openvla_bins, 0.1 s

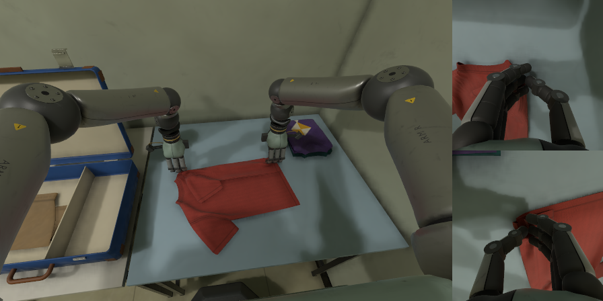R 194 32 806, 2 74 67, 12 66 -74, 0, tips 0 -8 145, 23 7 146, 0 9 147, -23 8 146. L -189 67 775, 1 74 67, -11 -66 74, 0, tips 0 4 144, 23 -3 147, 0 -9 149, -23 -3 146. Base. Head -7 49. Camera 1426, 0 -66 -75

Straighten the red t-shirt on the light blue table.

128 128 128 128 128 128 6 128 128 128 128 130 128 128 130 128 128 129 128 128 128 128 128 128 128 0 128 129 129 128 128 128 128 127 128 128 128 128 128 128 128 128 128
